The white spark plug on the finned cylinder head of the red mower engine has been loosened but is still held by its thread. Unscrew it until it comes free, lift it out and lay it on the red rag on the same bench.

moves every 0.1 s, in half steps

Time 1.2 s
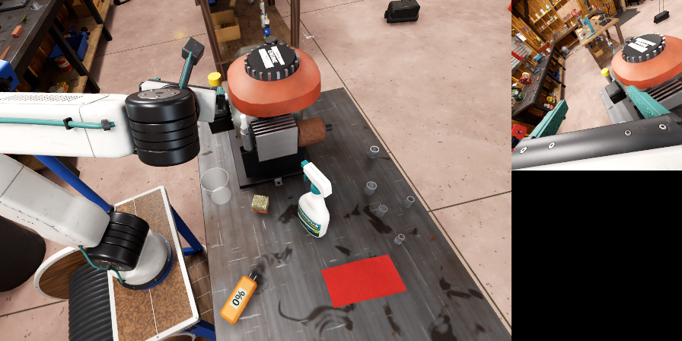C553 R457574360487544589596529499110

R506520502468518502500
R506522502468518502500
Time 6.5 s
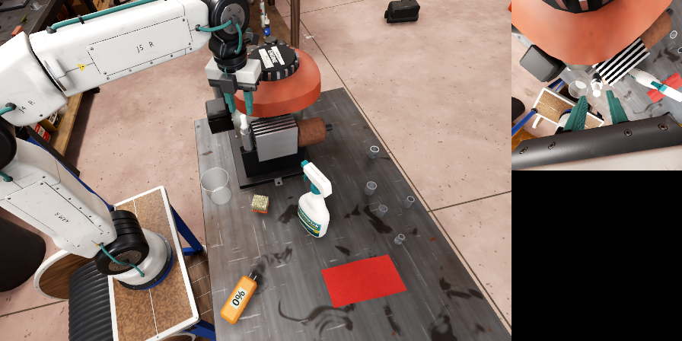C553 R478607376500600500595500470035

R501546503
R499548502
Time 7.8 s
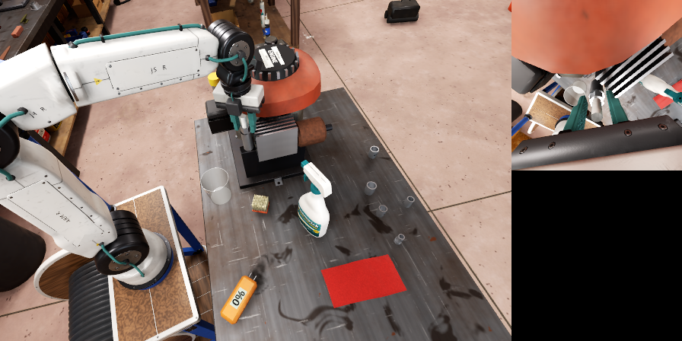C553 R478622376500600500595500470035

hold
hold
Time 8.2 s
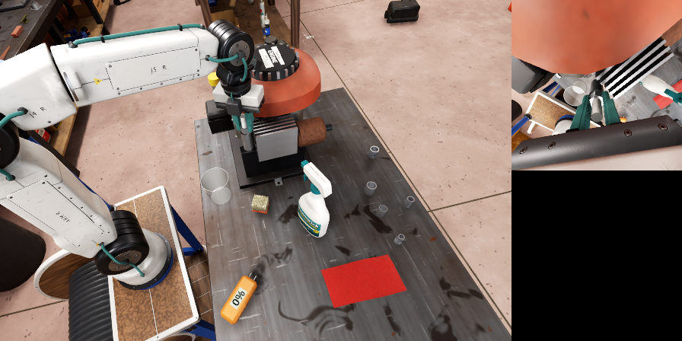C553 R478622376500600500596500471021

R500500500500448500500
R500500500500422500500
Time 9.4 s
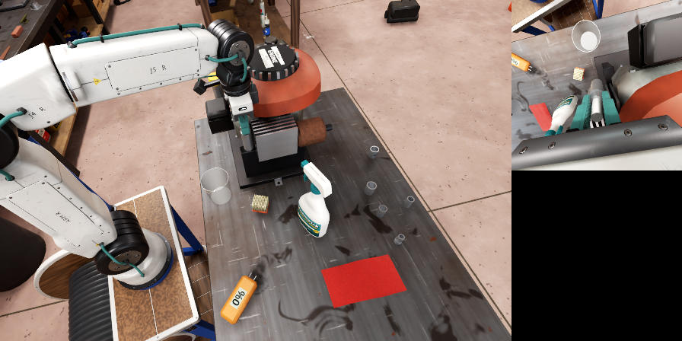C553 R478622376500600500468500595021

R502500501500394500500
R502500501500394500500
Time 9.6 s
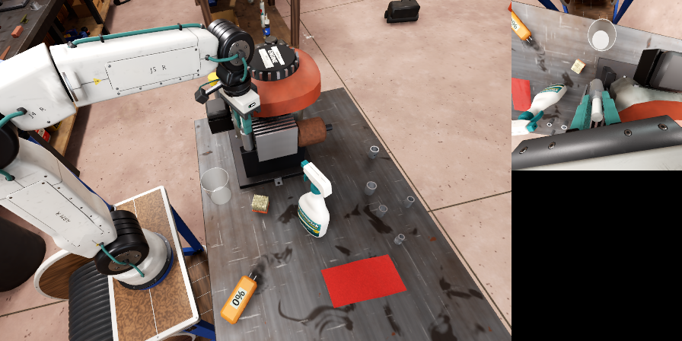C553 R478622375499600500433500575021

R501500503501394498500
R501500503501394498500
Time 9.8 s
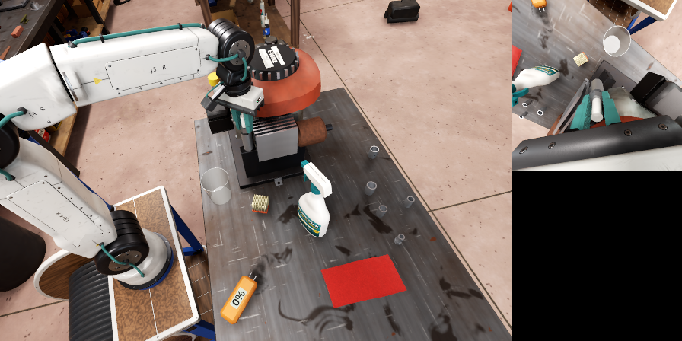C553 R478622375500600500409500542021

R501500503500394500500
R501500503500394500500
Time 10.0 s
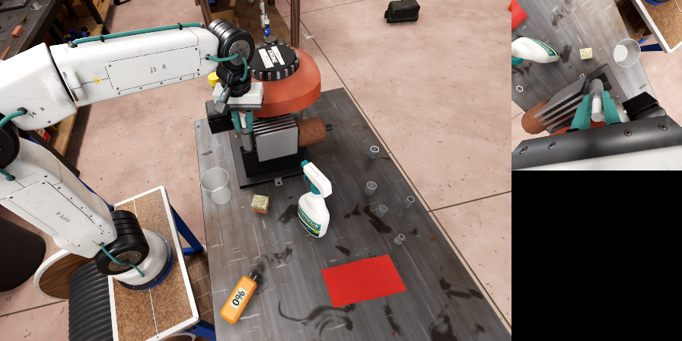C553 R478622375499600500400500502021

R501500503501394498500
R501500503502396501500
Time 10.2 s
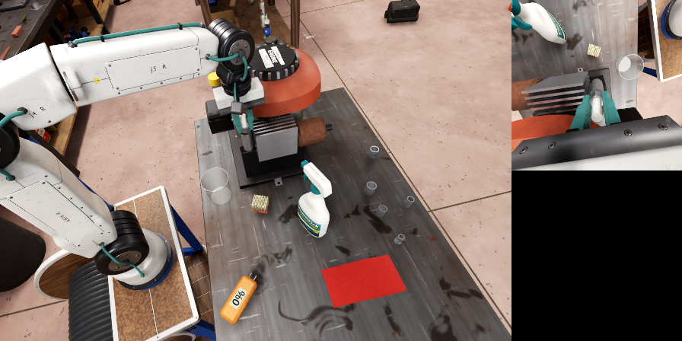C553 R478622375500600500408500462021

R499500502500396500500
R499500502501394498500
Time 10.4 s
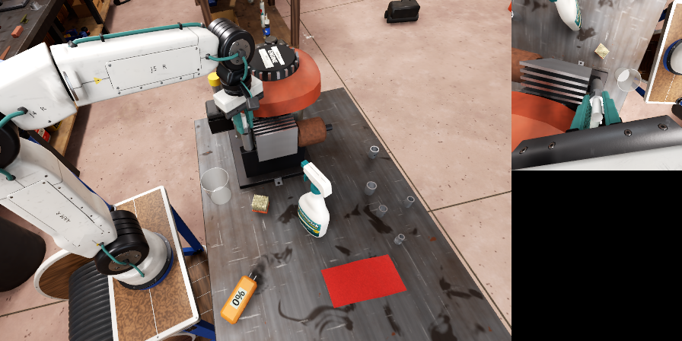C553 R478621375500600499430500429021

R499500502502394501500
R499500502500394500500
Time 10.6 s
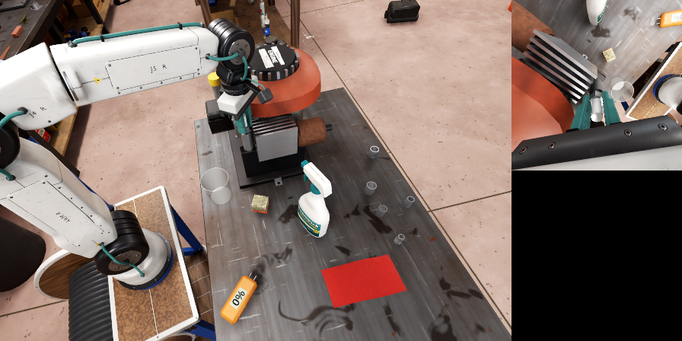C553 R478621376500600500464500407021

R499500502500398500500
R497500501502416501500
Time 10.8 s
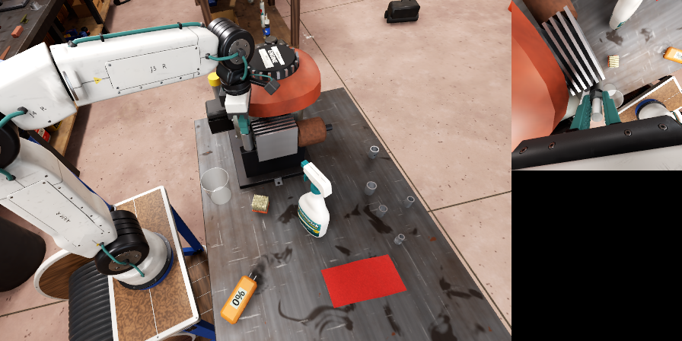C553 R478621376500600500503500400021

R497500501502436501514
R497500501500464500500
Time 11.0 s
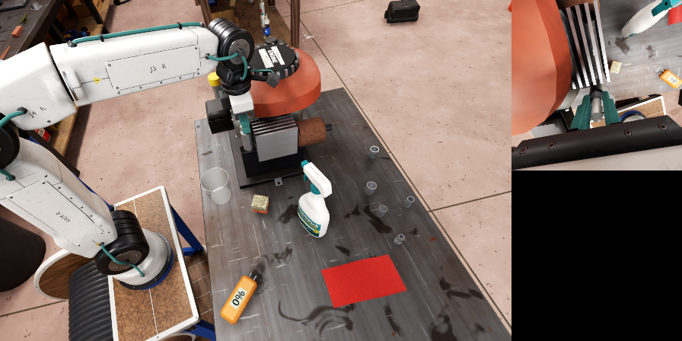C553 R478621376500600500528500404021

hold
R500500500
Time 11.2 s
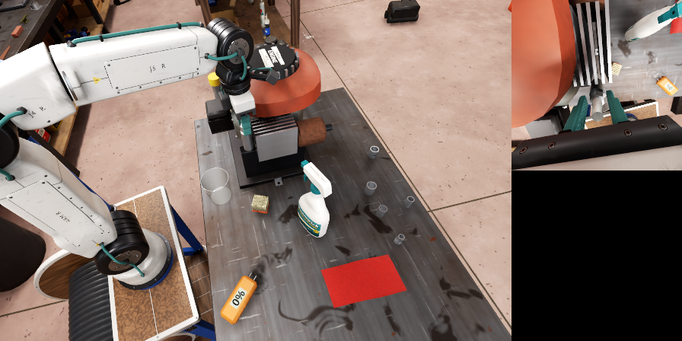C553 R478621376500600500533500406035

hold
hold
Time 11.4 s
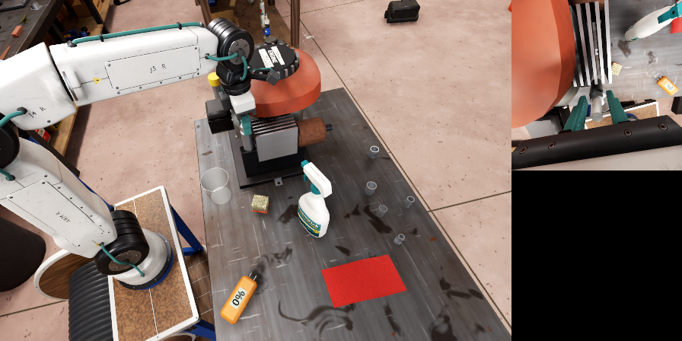C553 R478621376500600500533500406035

hold
R500498500500526500500
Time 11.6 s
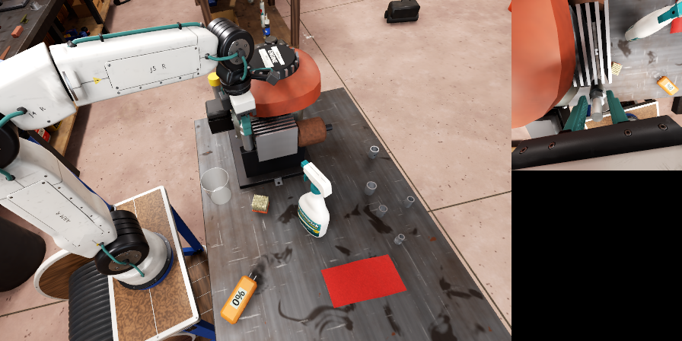C553 R478621376500600500530500405035

R500498500500554500500
R500498500500578500500
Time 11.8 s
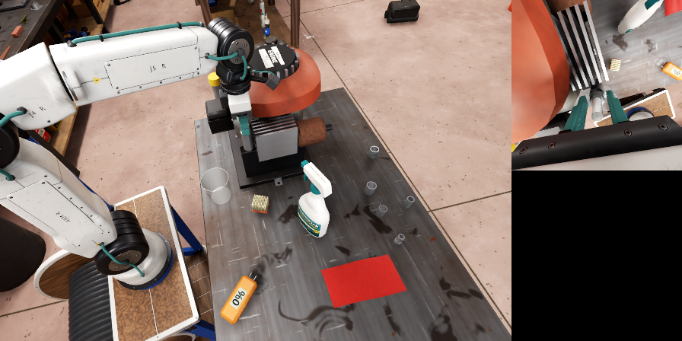C553 R478621376500600500505500400035

R500498500500596500500
R500498500500602500500
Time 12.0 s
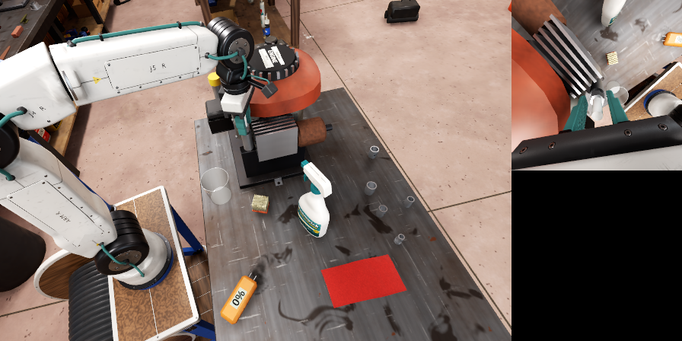C553 R478621376500600500467500406035

R500496500500604500500
R498496499500606500500
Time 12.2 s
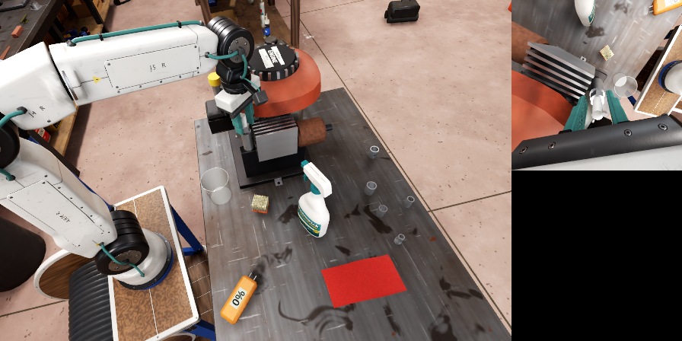C553 R478620376500600500432500426035

R498496499500606500500
R500498500500606500500
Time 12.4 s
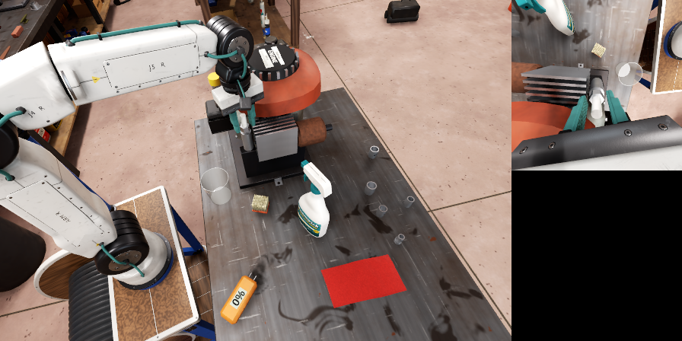C553 R478620376500600500408500460035

R500498500500606500500
R500496500500606500500
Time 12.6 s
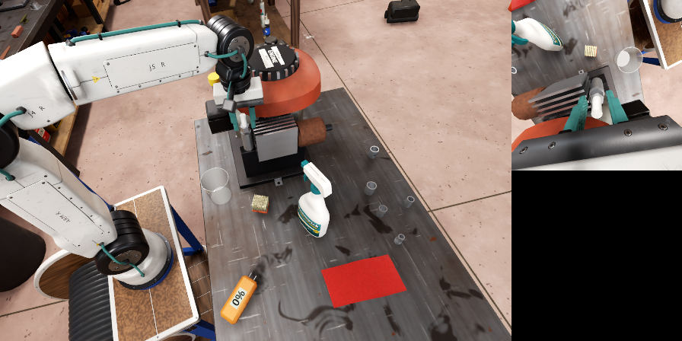C553 R478620376500600500400500500035

R500496500500606500500
R500498500500604500500
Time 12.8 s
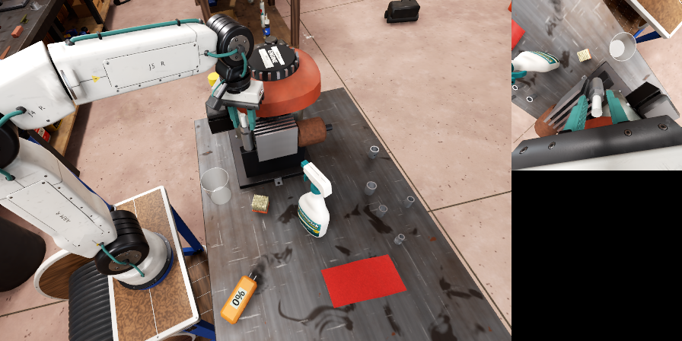C553 R478620376500600500408500539035

R500498500500604500500
R500498500500606500500
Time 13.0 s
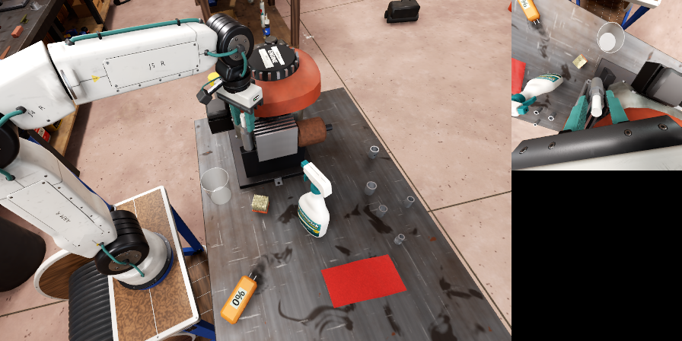C553 R478619376500600500431500572035

R500498500502606501500
R500496500500606500500
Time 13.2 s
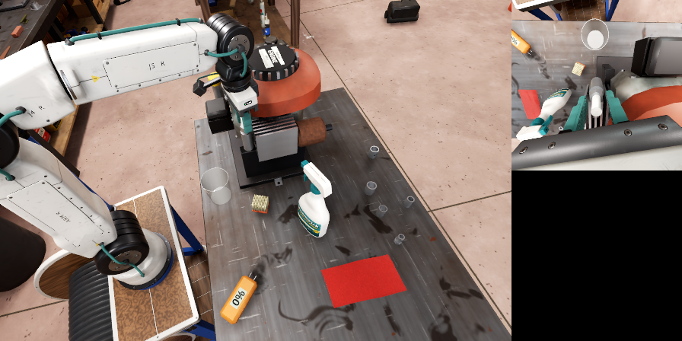C553 R478619376500600500466500594035

R500496500500606500500
R500498500500604500500
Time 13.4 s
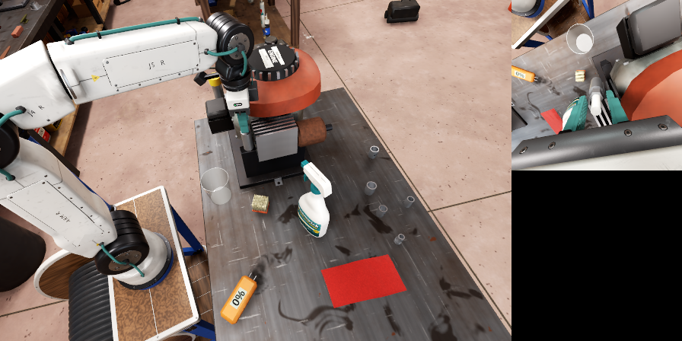C553 R478619376500600500506500600035

R498498499500604500500
R500498500500606500500
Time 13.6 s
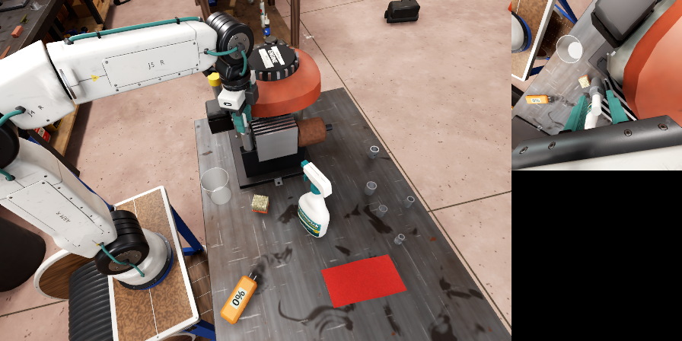C553 R478618376500600500545500589035

R500496500500606500500
R500496500500606500500
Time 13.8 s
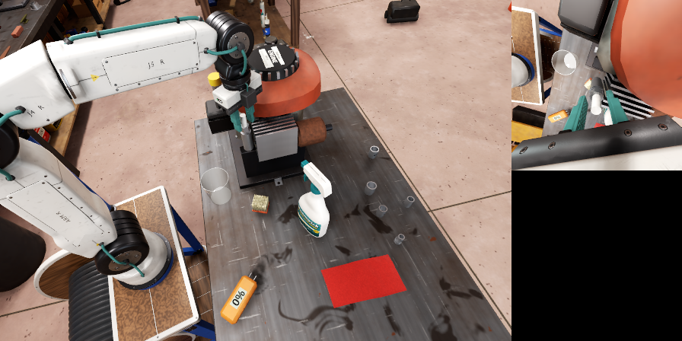C553 R478618376500600500577500564035

R500498500500604500500
R500498500500604500500
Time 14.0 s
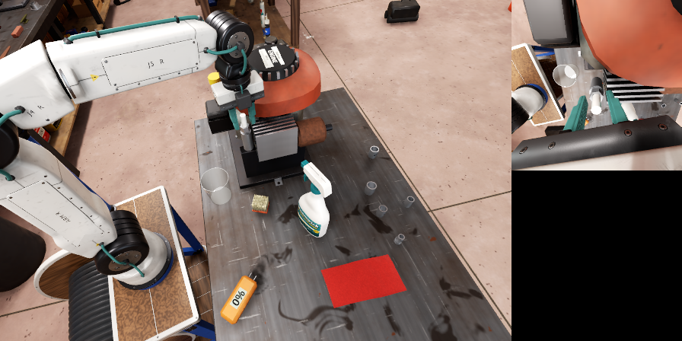C553 R478618376500600500596500529035

R500496500500606500500
R500496500500606500500
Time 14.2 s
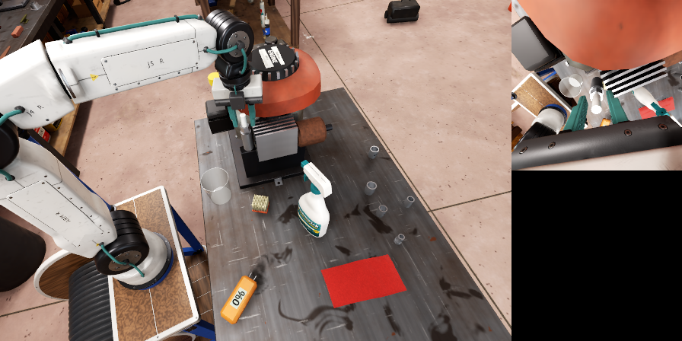C553 R478617376500600500599500488035

R500498500500602500500
R500498500500584500500
